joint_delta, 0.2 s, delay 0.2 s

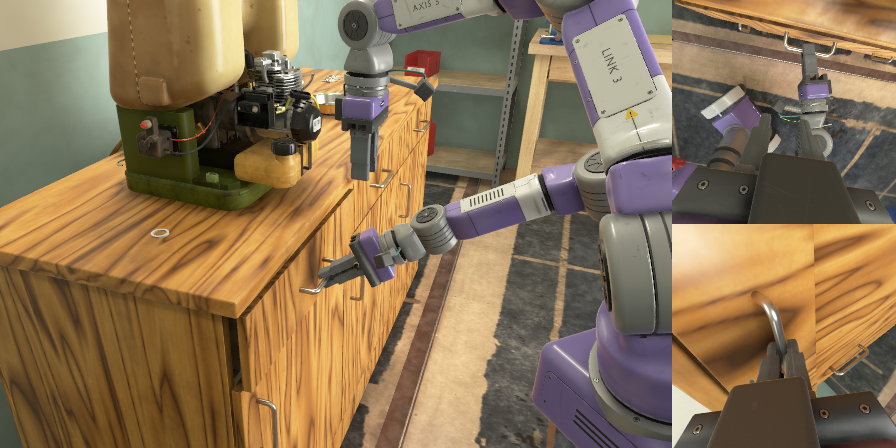R joints -3 103 42 47 0 9 15, 608 268 741, 38 79 -48, -33 -37 -87, 10. L joints -38 54 -74 80 35 72 17, 524 239 989, 0 0 -100, 74 -68 0, 32. Torso joints 179. Camera -249 623 1315, 82 -36 -44, -39 -92 1

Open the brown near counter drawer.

R664411501822474357464491 L499500500501500499500500
